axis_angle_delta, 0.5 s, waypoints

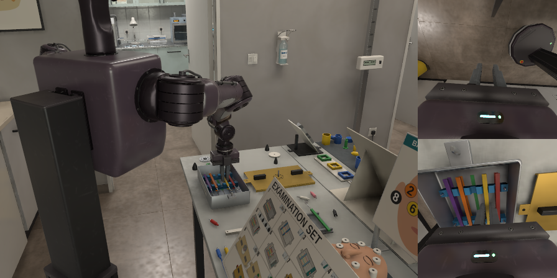R 566 -28 28, -1 0 -100, 73 -68 -1, 8. L 458 346 163, 0 1 -100, -70 -71 -1, 24. Base. Camera -484 -684 709, 76 53 -38, 56 -83 -3

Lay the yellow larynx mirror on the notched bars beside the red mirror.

right position: 0.0 0.0 0.1; rotation: 0.48 -0.87 0.07 0.1; gripper: 2.3
left position: 0.0 0.0 0.0; rotation: 0.99 -0.03 0.12 0.1
base: 0.0 0.0 0.0
